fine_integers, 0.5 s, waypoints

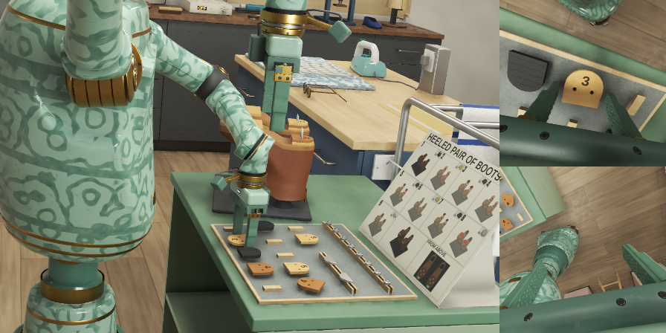R 319 -352 432, 0 0 -100, 0 -100 0, 110. L 353 173 30, -1 1 -100, -30 95 1, 66. Base. Camera 160 -1557 702, 11 95 -28, 99 -8 10
31890,-35183,43189,-31406,-29,8,11000,35345,17274,2992,4712,-30940,-182,6576,0,0,0

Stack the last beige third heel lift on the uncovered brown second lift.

31888,-35171,43186,-31407,-33,0,11000,35348,17265,3010,4591,-30966,-185,4183,-8,-48,-8
